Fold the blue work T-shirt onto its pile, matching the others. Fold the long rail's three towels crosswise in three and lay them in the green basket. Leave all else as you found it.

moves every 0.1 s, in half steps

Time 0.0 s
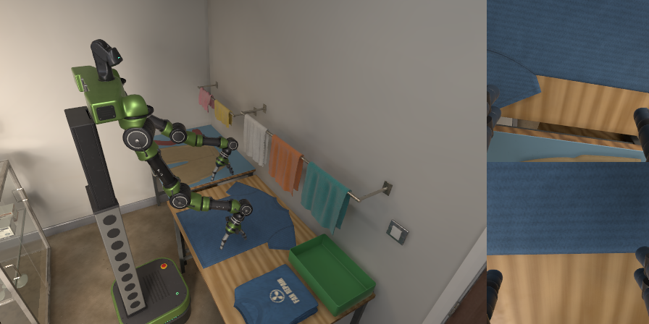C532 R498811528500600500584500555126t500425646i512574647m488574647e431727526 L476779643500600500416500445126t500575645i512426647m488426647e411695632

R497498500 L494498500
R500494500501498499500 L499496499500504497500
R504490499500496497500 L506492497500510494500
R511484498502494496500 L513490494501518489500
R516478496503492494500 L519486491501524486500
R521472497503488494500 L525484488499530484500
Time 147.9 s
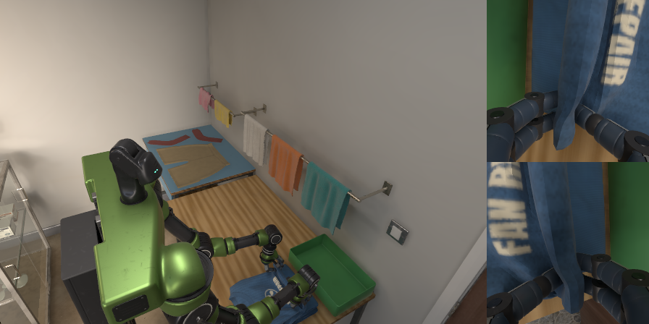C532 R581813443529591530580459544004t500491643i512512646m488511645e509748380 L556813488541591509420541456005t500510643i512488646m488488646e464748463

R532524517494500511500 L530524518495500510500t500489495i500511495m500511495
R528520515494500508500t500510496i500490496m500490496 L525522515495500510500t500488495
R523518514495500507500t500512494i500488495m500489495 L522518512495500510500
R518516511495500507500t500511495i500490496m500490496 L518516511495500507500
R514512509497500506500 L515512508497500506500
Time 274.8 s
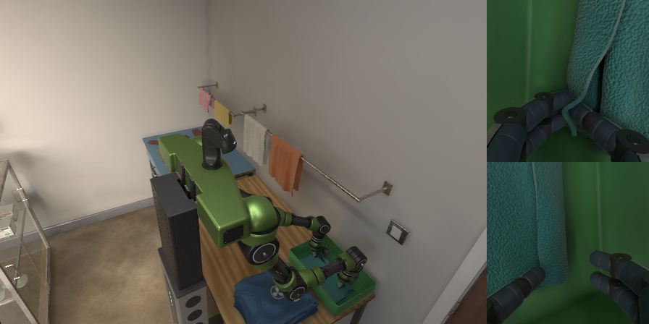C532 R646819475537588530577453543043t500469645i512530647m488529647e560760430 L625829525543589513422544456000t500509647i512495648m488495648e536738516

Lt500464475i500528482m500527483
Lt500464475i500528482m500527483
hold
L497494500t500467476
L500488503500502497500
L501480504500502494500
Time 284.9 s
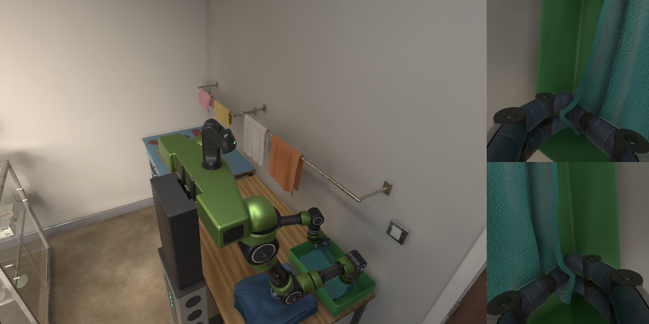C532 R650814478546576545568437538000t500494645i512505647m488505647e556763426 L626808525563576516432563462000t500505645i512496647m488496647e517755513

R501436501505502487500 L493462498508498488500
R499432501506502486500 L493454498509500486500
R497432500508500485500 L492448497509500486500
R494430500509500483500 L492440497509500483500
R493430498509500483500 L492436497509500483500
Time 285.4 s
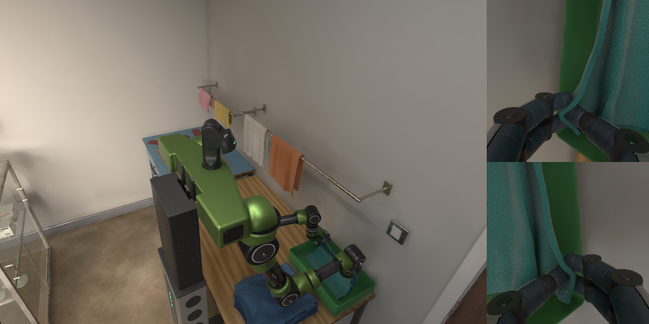C532 R650800478554569548561429534000t500494645i512505647m488505647e552764425 L625799525570569521439572466000t500505645i512496647m488496647e512759511

R493432498509500483500 L489434497509500483500
R493434498509500483500 L490432495509500483500
R494434497509500483500 L489432497508500485500
R494434497509500483500 L490430495508500485500
R492434497509500486500 L489430497508500485500
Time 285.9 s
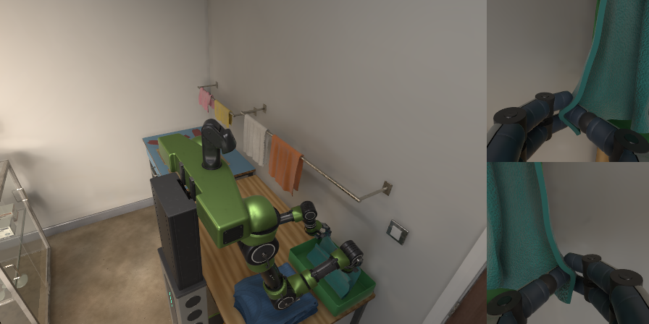C532 R649786478562559552552420529000t500494645i512505647m488505647e548766423 L624784524577559524448580471000t500505645i512496647m488496646e507761510

R492432497508500488500 L489430497509500486500
R492430497508500488500 L489430497509500486500
R490428495508500488500 L489430494508500488500
R489430497508500488500 L489432494508500488500
R487430495506500486500 L487432495506500486500
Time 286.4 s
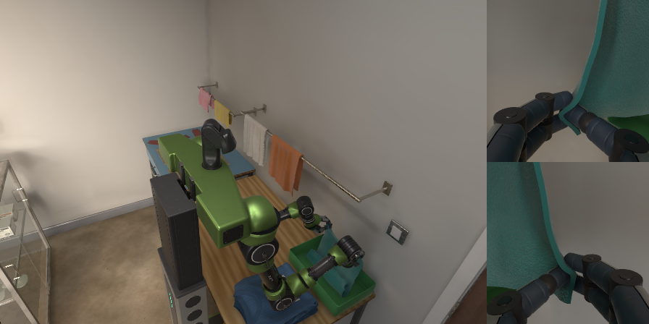C532 R648771477567550555545414524000t500495645i512505647m488505647e547767422 L622770523582550527456586475000t500505645i512496647m488496646e505762509

R487432495506500486500 L487432495506500486500
R486434494508500488500 L487434495508500488500
R487438495506500489500 L489438494506500489500
R489444494505500490500 L490444495505500490500
R490450495505500490500 L490450495505500490500
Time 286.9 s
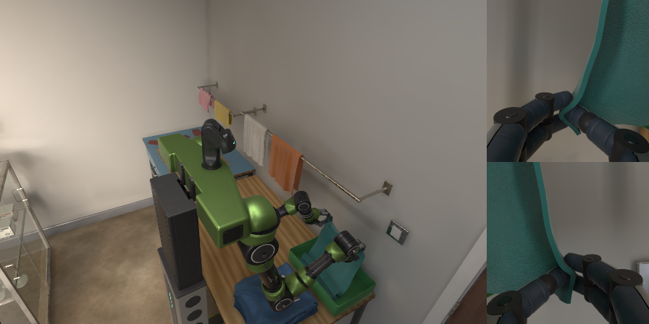C532 R646758476571542557537410521000t500495645i512505647m488505647e546767422 L620756522586541529463591479000t500505645i512496647m488496646e505762508

R490456495505500493500 L492456497505500493500
R492462497505500493500 L492462497505500493500
R492470497503500494500 L492468500
R493480498 L493480498502500496500
hold
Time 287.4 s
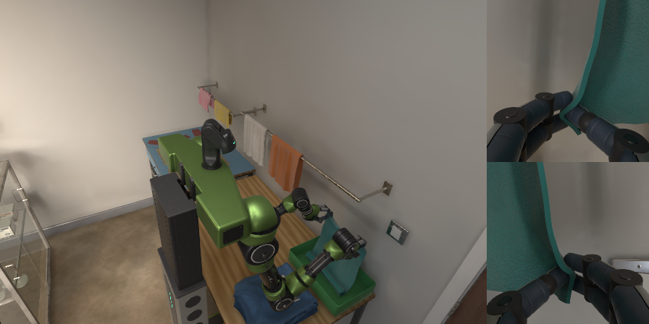C532 R645751475573538558533408518000t500495645i512505647m488505647e547767422 L619749521588537530467593482000t500505645i512496647m488496646e506762507

L497496500
hold
hold
hold
hold
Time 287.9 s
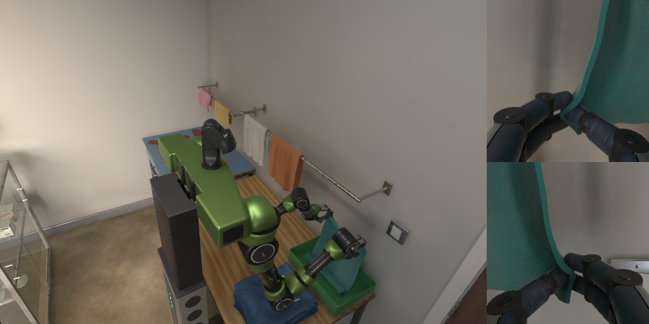C532 R645750475573537558533407518000t500495645i512505647m488505647e547767422 L619748521588537530468593482000t500505645i512496647m488496646e506762507

hold
hold
hold
hold
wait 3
B495500500
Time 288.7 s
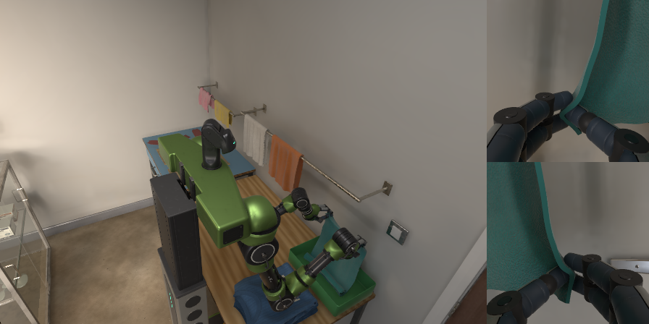C532 R645750475573537558533407518000t500495645i512505647m488505647e547767422 L619749521588537530468593482000t500505645i512496647m488496646e505762507

B482501499
B466501498
B455501498
B451501498
B454502498
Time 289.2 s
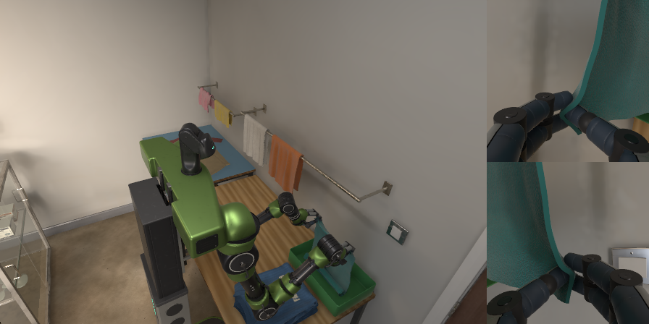C532 R625749463573537557533407518000t500495645i512505647m488505647e530767413 L600748510588536530468593482000t500505645i512496647m488496646e489762498

R504502504 B465501499
B482501500
hold
hold
hold
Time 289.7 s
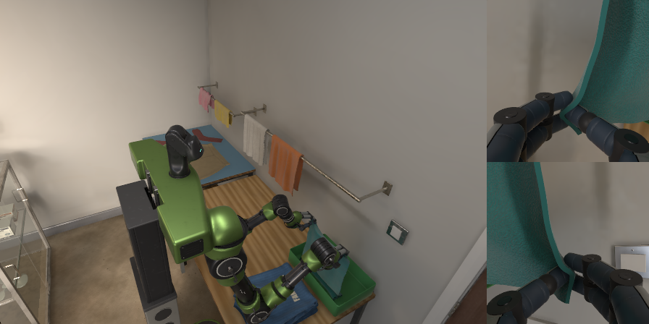C532 R621751462573538557534408518000t500495645i512505647m488505647e522766409 L596749508588537530467593482000t500505645i512496647m488496646e482762494

hold
hold
hold
hold
hold
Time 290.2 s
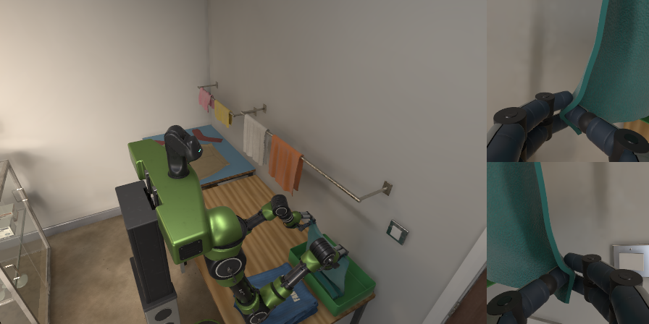C532 R620750461573537557533407518000t500495645i512505647m488505647e522767408 L595748507588536530468593482000t500505645i512496647m488496646e481762494

hold
hold
hold
hold
hold
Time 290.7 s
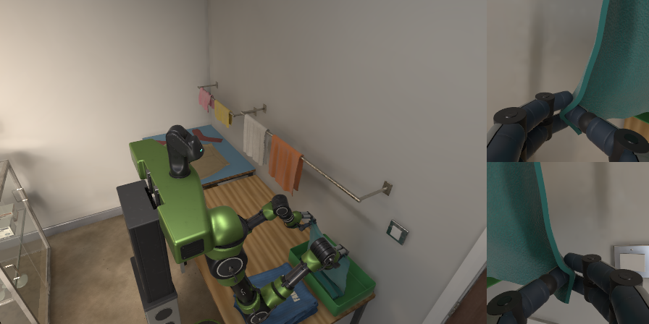C532 R620750461573537557533407518000t500495645i512505647m488505647e522767409 L595748507588537530468593482000t500505645i512496647m488496646e481762494

hold
R499492501e501492501 L499492501e501492501
R499482501e501482501 L499482501e501482501
R497466500e501468501 L497466500e501466501
R497452500e504456502 L497452500e503454500
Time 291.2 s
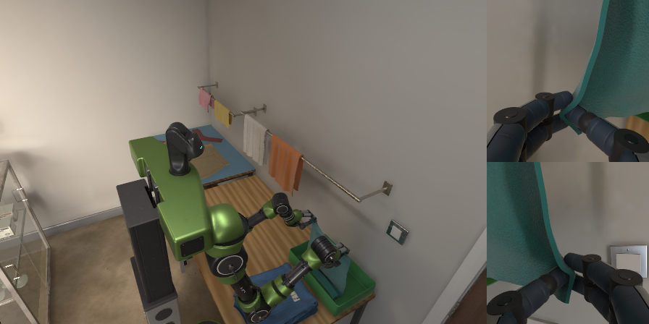C532 R621747461573537557533407518000t500495645i512505647m488505647e522764409 L595745507588537530467593482000t500505645i512496647m488496646e481760494

R497438500e507446502 L497438500e506446500
R497434500e508444503 L497434500e507442502
R497438500e506444503 L497438500e506444500
R497442500e504446502 L496444501e503446500
R496444501e501446501 L496446501e501446501
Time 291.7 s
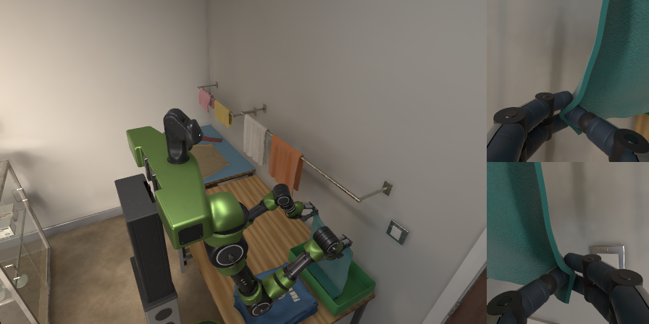C532 R621734461573537557533407518000t500495645i512505647m488505647e523753409 L595732507588537530468593482000t500505645i512496647m488496646e482748494

R496444501e501446501 L496444501e501446501
R496444501e501446501 L497444500e503446500
R497444500e503446500 L497444500e503446500
R497446500e503446500 L497446500e501446501
R497446500e501446501 L497448500e501446501
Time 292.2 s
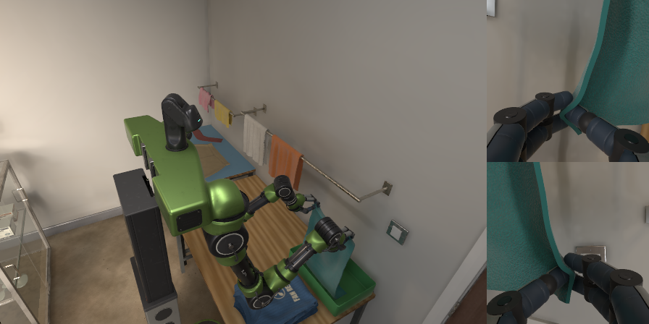C532 R620723461573537557533407518000t500495645i512505647m488505647e523742409 L595721507588537530468593482000t500505645i512496647m488496646e482737494

R497446500e501446501 L497446500e501446501
R497446500e500446500 L497446500e501446501
R497444500e501446501 L496444501e501446501
R497446500e501446501 L496446501e501446501
R496452501e497448500 L496452501e499448501
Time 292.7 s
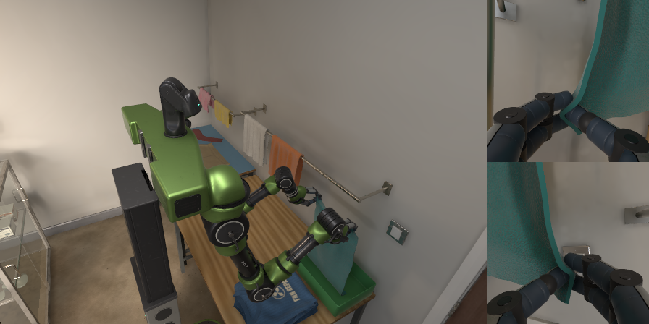C532 R621711461573537557533407518000t500495645i512505647m488505647e523730409 L595710507588537530468593482000t500505645i512496647m488496646e482726494

R496464501e493454498 L497464500e494454500
R496478501e494470497 L497478500e496470501
hold
hold
hold
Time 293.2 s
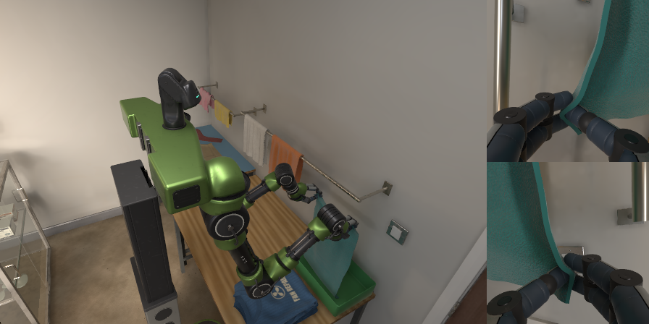C532 R620708461573537557533407518000t500495645i512505647m488505647e522724408 L595706507588537530467593482000t500505645i512496647m488496646e481720494

hold
R496484498502500496500 L494484500502500496500
R494470500505500490500 L492470500505500490500
R492452500508500485500 L489452499509500486500
R489438499511498482500 L489440499511498482500
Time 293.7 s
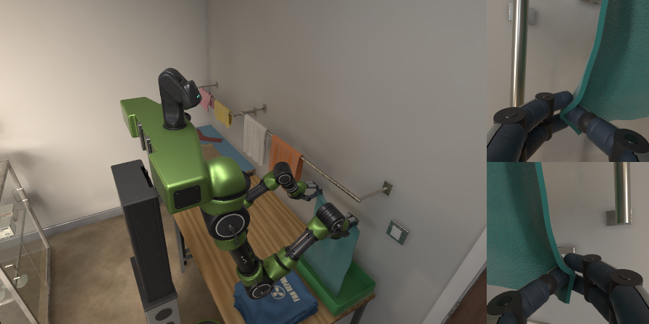C532 R620703461575532558528405515000t500495645i512505647m488505647e522725408 L595701507590531531472595485000t500505645i512496647m488496646e481720494

R489428499512498478500 L486430499512498481500
R489424499514498477500 L487424498512498478500
R487422501514500477500 L486422499514500477500
R486420499514500477500 L486420499514500477500
R486420499514500477500 L484422501514500477500
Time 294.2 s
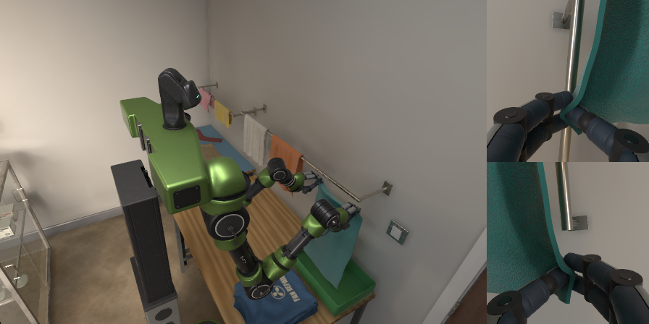C532 R618687461578514561512401507000t500495645i512504647m488505647e521725408 L593685507593514533488599493000t500505645i512496647m488496646e481720492

R486420499512500478500 L484420501512500478500
R486424499511500479500 L484424501511500479500
R486428499511500479500 L486426499511500479500
R487438501509500483500 L487438498509498483500
R487450501509500486500 L489450499508498485500
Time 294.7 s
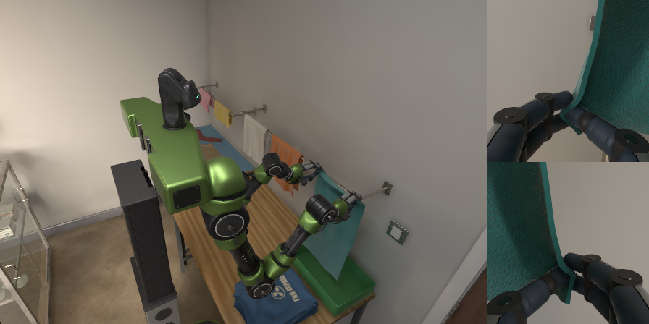C532 R616672461579498561498400499000t500495645i512504647m488505647e523724408 L590670507594498534502600501000t500505645i512496647m488497646e482720491

R490468501 L492468500
L493484501503500494500
hold
hold
L497498500
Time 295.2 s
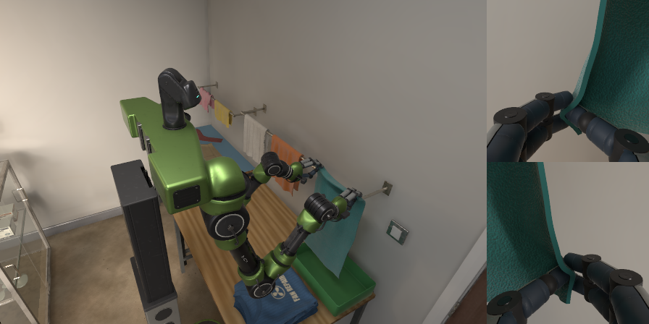C532 R616669461579495561496400497000t500495645i512504647m488505647e523724409 L590667507594495534505600503000t500505645i512496647m488497646e482719491

R497498500
hold
hold
R490496504499500499500 L488498505
R481496509500500497500 L481496509
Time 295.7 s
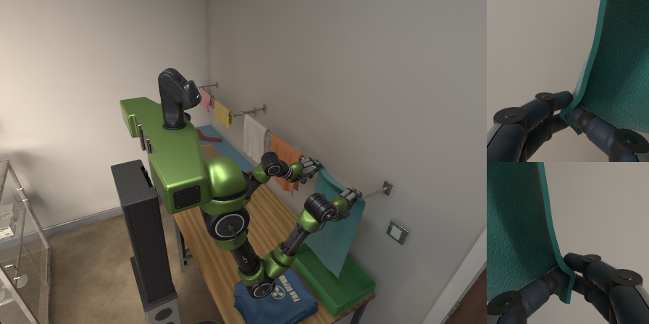C532 R615669461579495561495400497000t500495645i512504647m488505647e523724409 L589667507594495534505600503000t500505645i512496647m488497646e482719491

R471496516 L474496516500500497500
R465496521502500496500 L467496520502500496500
R458496525 L459496526
R453496529502498496500 L453496529504500496500
R450496532502498496500 L450496532503500494500
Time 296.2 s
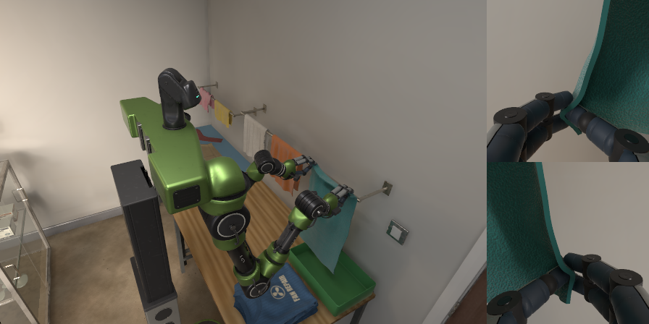C532 R608668466578492562493400496000t500495645i512504647m488505647e519725409 L582667512594492534507600504000t500505645i512496647m488497646e477722493

R450498532503498494500 L449498533
R449498533503500494500 L449500533502500496500
R449500533503500494500 L450500534503500494500
R447500534503500494500 L450500534
R450500534 L450500534503500494500
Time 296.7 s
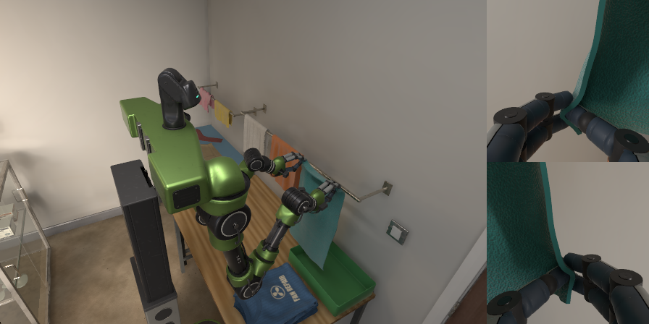C532 R599668472578489561490401495000t500495645i512504647m488505647e511727409 L573667519594489534510599505000t500505645i512496647m488497646e468725496

R450502534502500496500 L452502533
R453502535502500496500 L452504533502498496500
R457504531502498496500 L457502531502498496500
R462504527502498496500 L462502527502500496500
R468502521 L468502521503500497500
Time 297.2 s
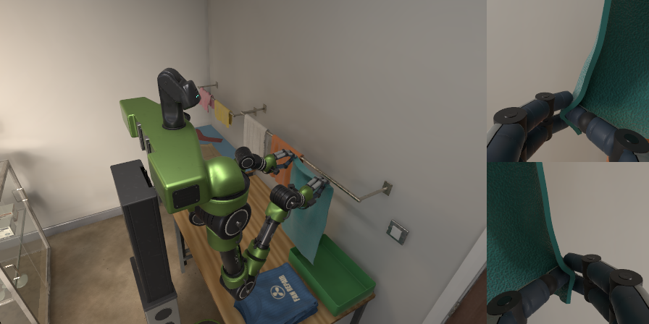C532 R589669480577486562487401493000t500495645i512504647m488505647e506728409 L564668526593486534513599506000t500505645i512496647m488497646e460727497

R475502517502500496500 L475502517503500497500
R483500510 L483500510
hold
R496498501500500500500
R499498499
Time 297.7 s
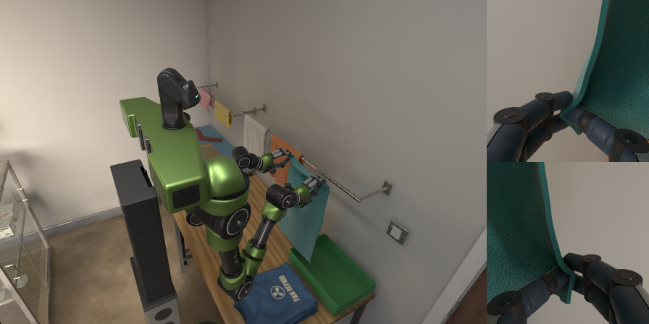C532 R587669482577484561486401493000t500495645i512504647m488505647e504728408 L561668528593485533514599507000t500505645i512496647m488497646e456728498

hold
hold
hold
hold
R497498497 L497500497
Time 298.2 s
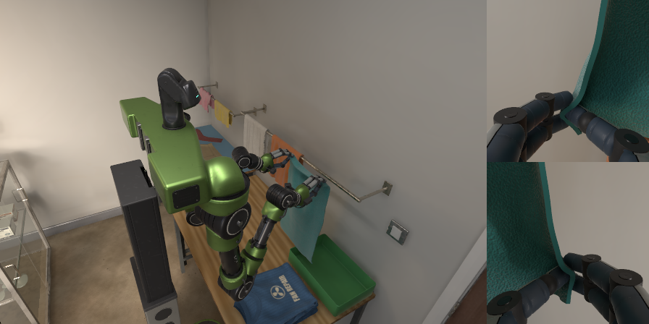C532 R587669482577485561486401493000t500495645i512504647m488505647e504728408 L561668528593485534514599508000t500505645i512496647m488497646e456728498

hold
hold
hold
hold
B500502500
R496498498 B500509500
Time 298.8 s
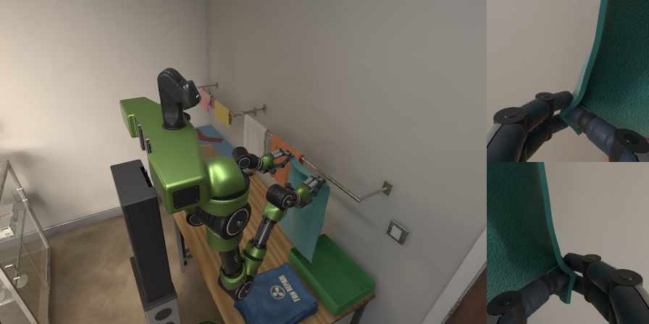C532 R587669482577485561486401493000t500495645i512504647m488505647e504728408 L561668528593485534514599508000t500505645i512496647m488497646e456728498

B500519500
B500529499
B500538499
B500545499
B500552500
